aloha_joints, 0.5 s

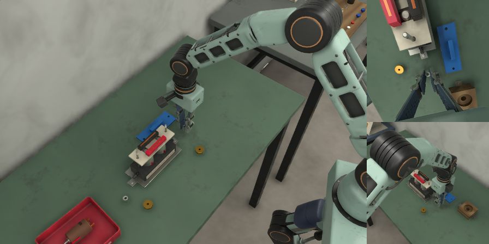R joints 28 43 16 91 -15 48 -76, 549 -161 900, 0 0 -100, 93 -36 0, 14. Torso joints 374. Base. Camera 333 531 1841, 19 -59 -79, -95 -31 1
[0.494, 0.748, 0.276, 1.595, -0.254, 0.837, -1.320, 0.10, 0.374, 0.000, 0.000, 0.000]

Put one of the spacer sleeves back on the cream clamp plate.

[0.466, 0.604, 0.317, 1.506, -0.205, 1.069, -1.304, 0.06, 0.374, 0.000, 0.000, 0.000]
